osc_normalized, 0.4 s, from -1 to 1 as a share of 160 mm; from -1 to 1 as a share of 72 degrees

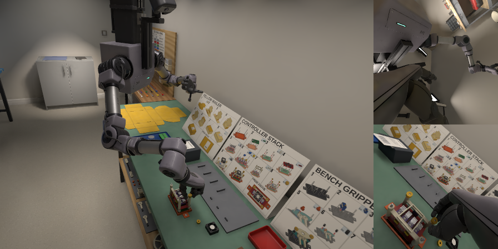R 537 -460 87, 0 -2 -100, 57 82 -1, 17, tips 15 31 124, 22 63 125, 5 62 125, -11 40 66, -27 38 60. L 358 107 349, 74 -64 18, 65 65 -39, 96, tips 15 12 123, 26 -105 124, 5 -106 125, -16 -106 122, -40 -102 103. Base. Camera 694 -1106 727, -26 86 -44, 95 32 7

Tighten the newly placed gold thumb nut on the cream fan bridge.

[0.000, 0.003, 0.008, 0.004, 0.000, 0.338, 0.83, -0.001, 0.020, 0.001, 0.000, -0.017, 0.002, 0.000, -0.013, 0.003, 0.000, 0.000, 0.000, 0.000, 0.000, 0.000, 0.000, 0.000, 0.000, 0.000, 0.000, 0.000, -1.00, 0.000, 0.000, 0.000, 0.000, 0.000, 0.000, 0.000, 0.000, 0.000, 0.000, 0.000, 0.000, 0.000, 0.000, 0.000, 0.000, 0.000, 0.000]
